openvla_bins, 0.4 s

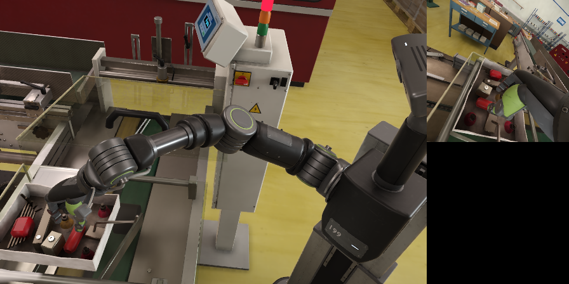R -302 166 693, -11 84 53, -93 -28 24, 23, tips 16 24 113, 18 76 113, 6 50 71, -12 46 64, -25 44 58. Camera 692, 8 -74 -67

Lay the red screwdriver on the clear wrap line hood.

128 134 136 128 128 128 70 128 128 128 128 128 128 128 128 128 128 128 128 128 128 128
